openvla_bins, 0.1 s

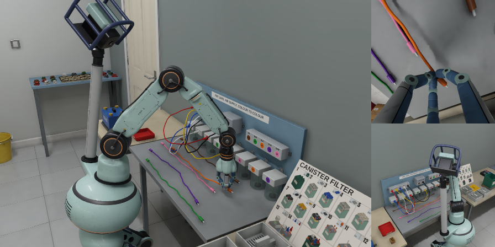R 182 292 1469, 0 93 38, 85 20 -49, 0, tips 0 -1 146, 10 8 145, -7 3 143. Base. Camera 871, 0 -93 -37

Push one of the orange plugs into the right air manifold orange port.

128 128 128 128 128 128 92 128 128 128 128 128 127 128 128 127 128 128 128
